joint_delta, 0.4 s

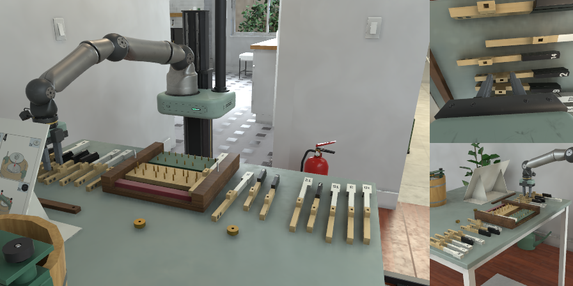R joints 16 74 26 41 -27 69 -90, 754 -90 35, 0 0 -100, -100 -3 0, 38. Torso joints 492. Base. Camera 1491 740 464, -87 -35 -34, -37 93 0

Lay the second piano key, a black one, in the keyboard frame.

R500503499501500495500500
